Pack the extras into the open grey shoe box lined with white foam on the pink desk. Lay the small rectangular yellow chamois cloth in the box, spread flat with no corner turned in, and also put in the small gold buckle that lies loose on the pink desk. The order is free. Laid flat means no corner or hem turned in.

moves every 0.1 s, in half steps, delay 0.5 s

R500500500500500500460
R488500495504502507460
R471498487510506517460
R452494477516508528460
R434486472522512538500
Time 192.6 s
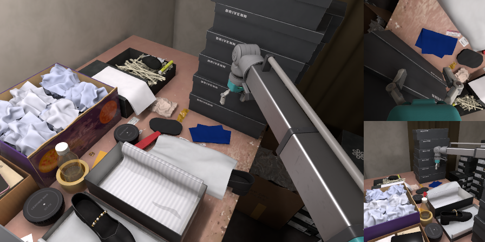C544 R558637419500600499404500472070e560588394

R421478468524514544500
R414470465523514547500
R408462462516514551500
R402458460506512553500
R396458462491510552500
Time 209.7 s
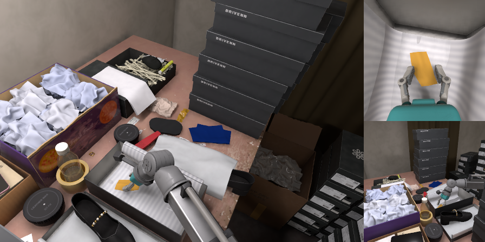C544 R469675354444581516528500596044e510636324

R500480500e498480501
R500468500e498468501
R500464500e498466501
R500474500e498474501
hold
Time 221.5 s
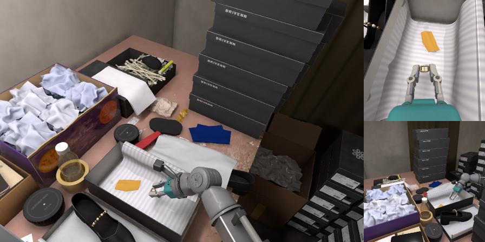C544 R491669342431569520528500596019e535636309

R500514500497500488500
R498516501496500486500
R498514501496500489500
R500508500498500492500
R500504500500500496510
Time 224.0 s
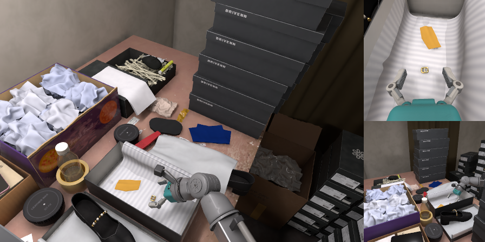C544 R491670342430568521528500596069e536637308

R500448500e502456499
R500452500e500456500
R500462500e497458502
R500480500
hold
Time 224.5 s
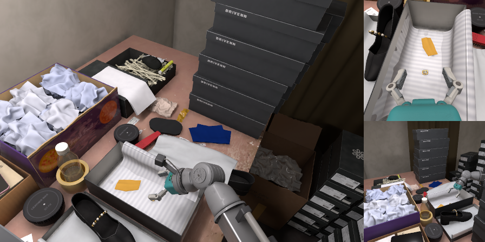C544 R491657342428566521528500596069e536624308

hold
hold
hold
hold
hold
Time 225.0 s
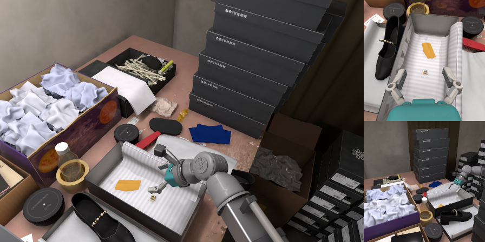C544 R491649342430568521528500596069e536616308

hold
hold
hold
hold
hold
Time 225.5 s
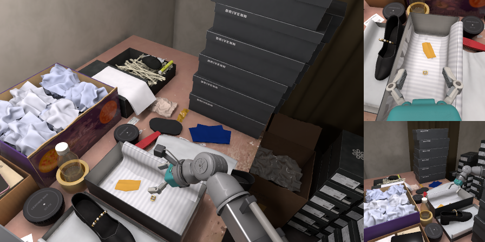C544 R491649342430568521528500596069e536616308

hold
hold
hold
hold
hold
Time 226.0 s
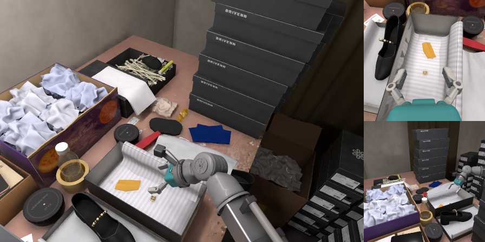C544 R491649342430568521528500596069e536616308

done
